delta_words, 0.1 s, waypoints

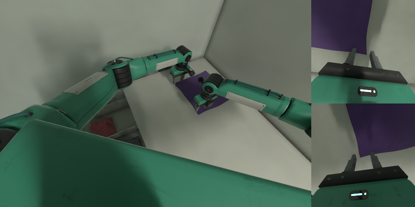R 257 637 380, 3 100 1, 91 -3 40, 44. L 147 640 587, 1 100 0, -92 1 -40, 44. Base. Head 14 57. Camera 1480, 0 84 54, 100 0 0

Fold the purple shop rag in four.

R left 2 down 2 away 1 L right 2 down 3 tipaway 0 B500500499 E497499
